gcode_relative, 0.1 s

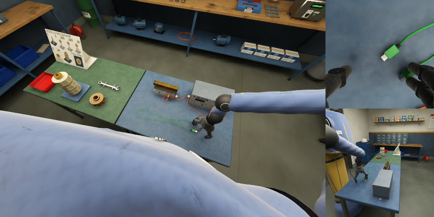R 451 -130 41, 0 1 -100, 53 85 1, 105, tips 0 -64 177, 15 63 178, -15 63 178. Base. Camera 112 23 864, 40 21 -89, 45 -89 0

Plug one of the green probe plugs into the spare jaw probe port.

G91 G1 X2.9 Y1.0 Z-0.8 A0.0 B0.0 C0.0 S105.2
M100 (middle) 0.0 0.5 1.1
